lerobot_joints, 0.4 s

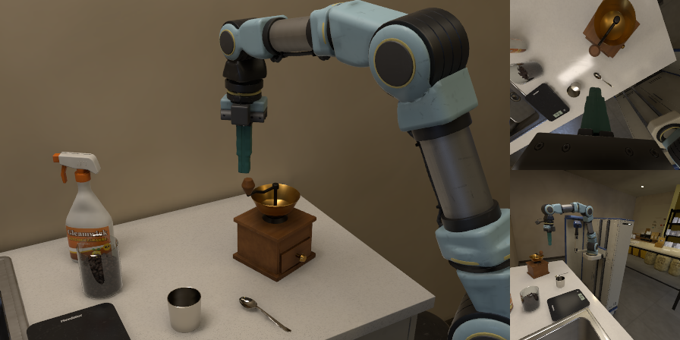R joints 59 19 -20 85 6 77 -130, 305 -628 301, 0 0 -100, -77 63 0, 0. Torso joints 704. Camera 763 265 752, -43 -80 -42, -88 47 0
{"j1.pos": 59.0, "j2.pos": 18.6, "j3.pos": -19.8, "j4.pos": 85.0, "j5.pos": 6.4, "j6.pos": 77.2, "j7.pos": -129.8, "grip.pos": 0, "t1.pos": 704.2}

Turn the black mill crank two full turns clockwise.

{"j1.pos": 65.7, "j2.pos": 21.9, "j3.pos": -20.0, "j4.pos": 84.4, "j5.pos": 7.4, "j6.pos": 74.4, "j7.pos": -141.1, "grip.pos": 0, "t1.pos": 704.2}
